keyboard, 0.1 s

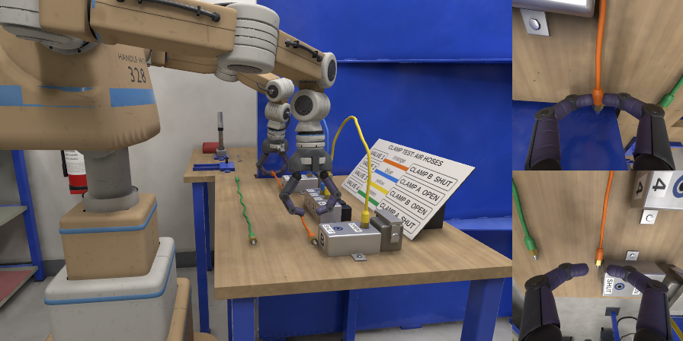R 116 268 671, 2 99 -10, 99 0 12, 24, tips 0 -21 130, 0 20 130. L 58 301 1143, -6 98 20, -96 0 -26, 9, tips 0 13 129, 0 -12 130. Base. Camera 1063, 0 24 97, 100 1 0

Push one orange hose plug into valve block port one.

R> x1 L> w3 x9
